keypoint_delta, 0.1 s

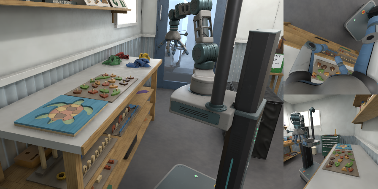R 227 270 1545, 0 100 0, -60 0 -80, 40, tips 0 -27 158, 124 0 138, 0 32 158, -124 0 138. Base. Camera 1309, 1 36 93, 100 -3 0

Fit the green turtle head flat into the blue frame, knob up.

R498501502495499492505499505t500502499i500500500m500497499r500500500 B531501524
